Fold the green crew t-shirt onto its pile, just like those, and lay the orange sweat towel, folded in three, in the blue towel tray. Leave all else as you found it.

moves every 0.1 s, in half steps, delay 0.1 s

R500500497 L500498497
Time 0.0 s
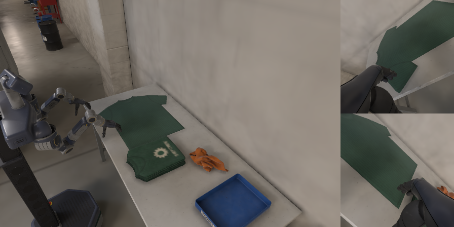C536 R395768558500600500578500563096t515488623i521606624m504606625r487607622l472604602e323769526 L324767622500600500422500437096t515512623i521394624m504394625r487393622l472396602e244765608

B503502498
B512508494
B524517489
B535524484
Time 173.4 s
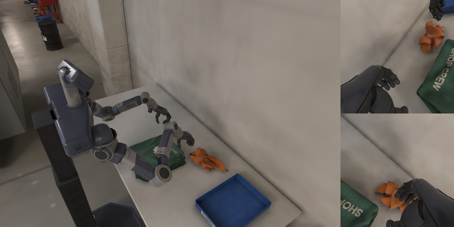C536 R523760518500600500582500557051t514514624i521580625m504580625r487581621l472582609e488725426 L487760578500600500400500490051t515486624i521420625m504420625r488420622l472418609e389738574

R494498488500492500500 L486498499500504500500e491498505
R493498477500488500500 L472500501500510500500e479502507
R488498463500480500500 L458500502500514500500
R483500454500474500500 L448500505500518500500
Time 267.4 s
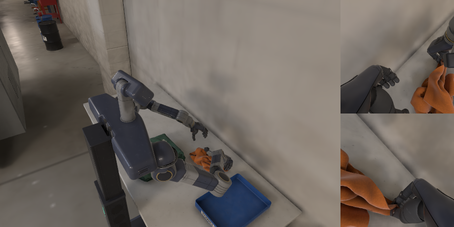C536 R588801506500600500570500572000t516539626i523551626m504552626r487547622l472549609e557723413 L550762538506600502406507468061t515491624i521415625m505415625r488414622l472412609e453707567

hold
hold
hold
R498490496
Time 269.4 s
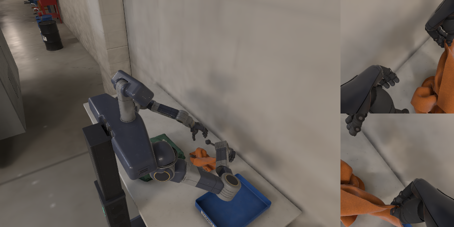C536 R586774499500600500560500580000t516539625i522552626m502548625r487547622l472549609e562710400 L550762538506600502406507468061t515491624i521415625m505415625r488414622l472412609e453707567

hold
hold
hold
hold
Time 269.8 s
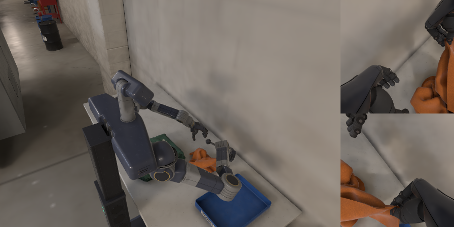C536 R586774499500600500560500580000t516539625i522552626m502548625r487547622l472549609e562710400 L550762538506600502406507468061t515491624i521415625m505415625r488414622l472412609e453707567

hold
hold
hold
hold
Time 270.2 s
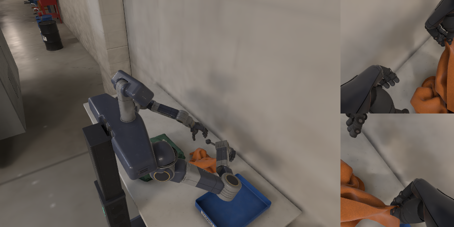C536 R586774499500600500560500580000t516539625i522552626m502548625r487547622l472549609e562710400 L550762538506600502406507468061t515491624i521415625m505415625r488414622l472412609e453707567

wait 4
R497498498 L498496499
R497490498e502484504 L498490499e502486501
R498478499e502472504 L498478499e502474501
R498466499e502464504 L498466499e500466500
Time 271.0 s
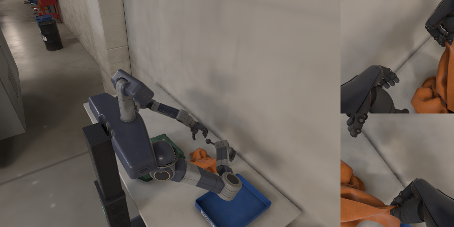C536 R586770499500600500560500580000t516539625i522552626m502548625r487547622l472549609e563707400 L550759538506600502406507468061t515491624i521415625m505415625r488414622l472412609e453704567

R497456498e500460503 L498456499e502460501
R498446499e502454501 L498448499e502454501
R498448499e502456504 L498448499e502454501
R498456499e500458503 L498456499e502458501
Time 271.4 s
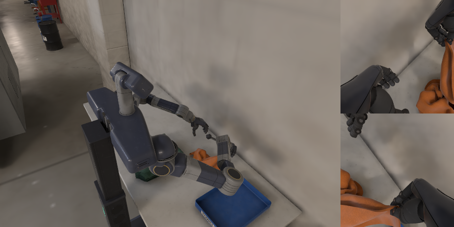C536 R586760499500600500560500580000t516539625i522552626m502548625r487547622l472549609e563697399 L550748538506600502406507468061t515491624i521415625m505415625r488414622l472412609e453694567

R498460499e500460503 L497460498e500460500
R498458499e500460503 L497458498e500460500
R498456499e500460503 L498458499e500460500
R498456499e500458503 L498458499e503458500
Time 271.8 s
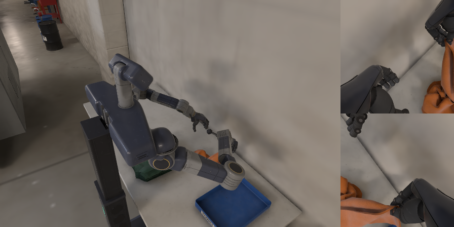C536 R586752499500600500560500580000t516539625i522552626m502548625r487547622l472549609e563688399 L550740538506600502406507468061t515491624i521415625m505415625r488414622l472412609e453686567

R498458499e500458503 L498458499e503458500
R497458498e500460503 L498458499e501460498
R497456498e500458503 L498456499e501458498
R498456499e500456503 L497456498e500456500
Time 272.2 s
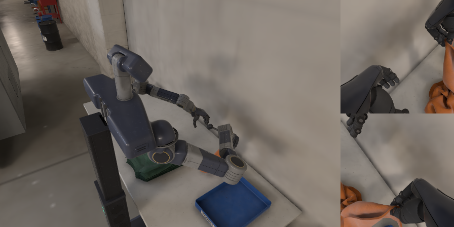C536 R586742499500600500560500580000t516539625i522552626m502548625r487547622l472549609e563679399 L550731538506600502406507468061t515491624i521415625m505415625r488414622l472412609e453676567

R498456499e501456506 L497456498e502456501
R498458499e500460503 L498460499e503460500
R497460498e499462504 L498462499e501462498
R498468499e499462504 L498466499e501462498
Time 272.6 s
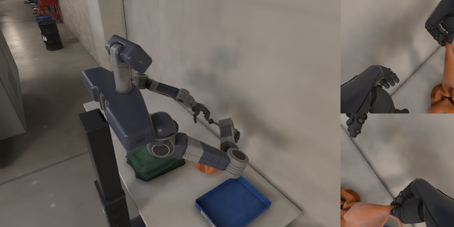C536 R586733499500600500560500580000t516539625i522552626m502548625r487547622l472549609e563670399 L550722538506600502406507468061t515491624i521415625m505415625r488414622l472412609e453667567

R498478499e499472504 L498476499e501472498
R497490498 Le504488498
hold
hold
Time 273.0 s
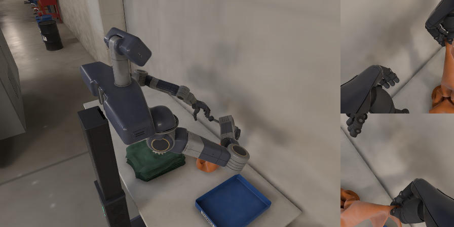C536 R586731499500600500560500580000t516539625i522552626m502548625r487547622l472549609e563666400 L550720538506600502406507468061t515491624i521415625m505415625r488414622l472412609e453664567

hold
R498496499
L497496498
hold
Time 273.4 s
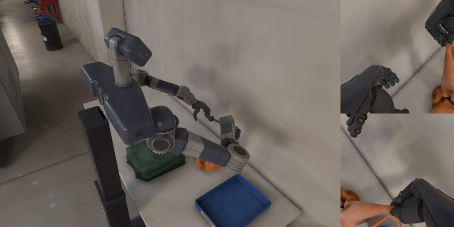C536 R587731499500600500560500580000t516539625i522552626m502548625r487547622l472549609e563666400 L550720538506600502406507468061t515491624i521415625m505415625r488414622l472412609e453663567

hold
hold
hold
hold
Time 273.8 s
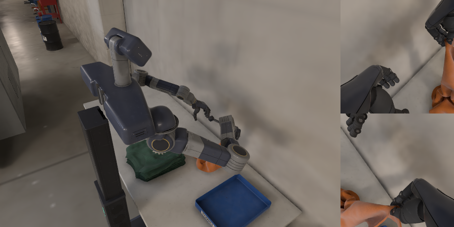C536 R587731499500600500560500580000t516539625i522552626m502548625r487547622l472549609e563666400 L550719538506600502406507468061t515491624i521415625m505415625r488414622l472412609e453663567

hold
hold
R496490499 L496500499495498496500t500501500m499499500
R494482498501500498500 L494500501491496493500t500502500i500499500m499498500r500499500l501501501
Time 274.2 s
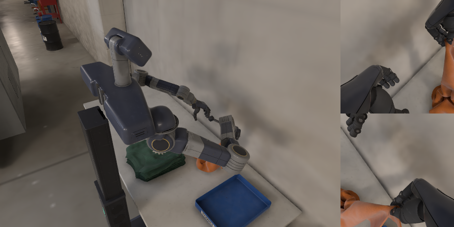C536 R586730499500600500560500580000t516539625i522552626m502548625r487547622l472549609e563666400 L550720538508600500406507466062t515492624i521415625m504415625r488414622l472412609e452664567

R491472498505502497500 L490500503486496492500
R491464498505502497500 L488500503482494491500t500502500i500498500m500498500r500498500l500498500
R491460498505502497500 L485502503479492488500
R490458500507502495500 L485502503477492487500t500502500i500498500m500498500r500498500l500497499
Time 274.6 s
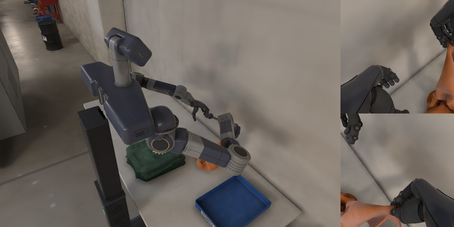C536 R585723499503600504561495579000t516539625i522552626m502548625r487547622l472549609e563665397 L549720538515598489408509462065t515493624i521413625m504413625r488412622l472411609e444669566

R488458499507500495500e503486492 L486504505476492489500e461520495
R488458499507500495500e503484492 L488504503476492489500t500502500i500498500m500498500r500498500l500498499e462518493
R490460500507502495500e502488494 L488504503479492488500e463522489
R491458498507502495500 L486504502479492488500t501502500i500498500m500498500r500498500e463524486
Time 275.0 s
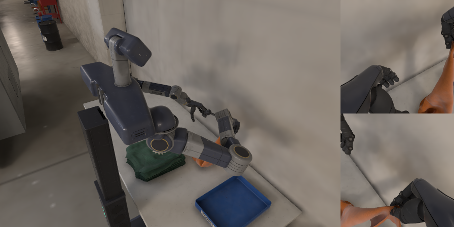C536 R583713499507599509562488578000t516539625i522552626m502549625r487547622l472549609e563662395 L546721539526592471412510453069t514495624i521411625m504411625r488410622l472409608e435674564

R490458497505502497500 L486504502477492487500i500498500l501500500e463522486
R488458499505502497500 L485504503477490487500t500503500i500498500m500498500r500498500
R488458499505502494500 L485504503476490489500t500502500
R488460499505502494500 L486504502476492489500t500502500i500498500m500498500r500498500l500498500
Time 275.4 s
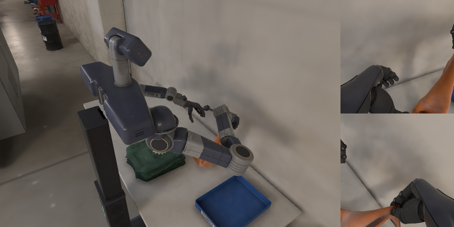C536 R581704499511598513562483576000t516539625i522552626m502549625r487547622l472549609e564660393 L544722539537583457416509446074t515498624i521409625m504409625r488408622l473409608e426679561

R491458498507502495500 L486506502477492487500
R491458498507500495500 L486506502477492487500t500502500i500498500m500498500r500498500l499497499
R490458497507500495500e502484497 L486504502476492489500
R488458499507502495500e504482498 L486504502476492489500t500502500i500498500m500498500r500498500l499496499
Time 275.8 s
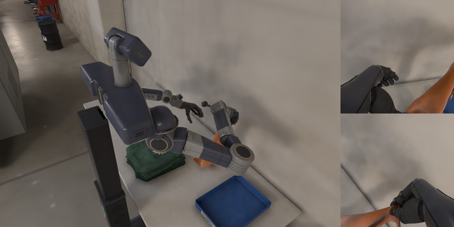C536 R580695499515597518562476575000t516539625i522552626m502549625r487547622l472549609e564658392 L542723539547570446421506439078t515500624i521407625m504407625r488406622l472406607e419681558

R488460499505502497500 L487506500479492488500t500502500l500498499e485488503
R490460500505502497500t504538480 L486506502479492488500t500502500i500498500m500498500r500498500l500498499e487482507
R491462498507502495500 L488504503479492488500e487498497
R491466498 L489504501482492491500t500501500e483526476
